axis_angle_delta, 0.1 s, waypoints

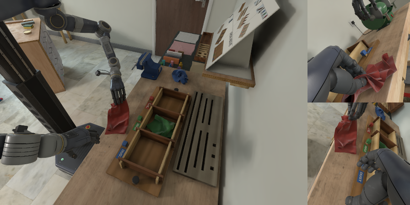R 520 -244 168, 0 0 -100, 17 99 0, 69, tips 15 5 124, 21 89 125, 4 89 125, -13 90 122, -27 88 109. L 472 70 86, 29 -44 -85, -46 72 -52, 0, tips 15 -38 125, 22 -52 126, 4 -50 126, -12 -47 122, -28 -49 109. Base. Camera 866 -402 720, -23 64 -74, 94 35 1

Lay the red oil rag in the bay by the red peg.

right position: 0.0 0.0 0.0; gripper: 6.9; thumb: 0.0 0.0 0.0; index: 0.0 -0.1 0.0; middle: 0.0 -0.1 0.0; ring: 0.0 -0.1 0.0; little: -0.1 0.4 -0.1
left position: 1.3 -1.0 3.0; rotation: 0.81 0.46 -0.36 6.7; gripper: 0.1; thumb: 0.1 -2.3 -1.0; index: -0.3 1.4 -0.6; middle: 0.0 0.6 -0.3; ring: 0.0 0.0 0.0; little: 0.0 0.0 0.0
base: 0.0 0.0 0.0
